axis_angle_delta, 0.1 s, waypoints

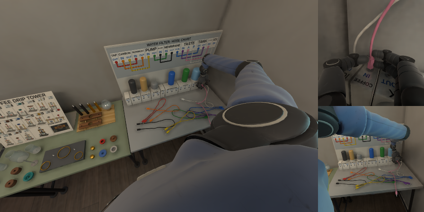R 614 -996 54, -8 -30 -95, 22 93 -31, 6, tips 0 -16 157, 15 10 161, -15 16 161. Base. Head -34 52. Camera 116 -54 905, 51 -35 -79, -57 -82 0

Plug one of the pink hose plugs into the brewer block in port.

position: 0.9 -0.2 -0.1; rotation: -0.17 -0.79 -0.59 1.4; gripper: 0.0; thumb: 0.0 1.2 -0.6; index: 0.0 -1.4 -0.8; middle: 0.0 -1.3 -0.7
base: 0.0 0.0 -0.1
head: 0.3 0.0
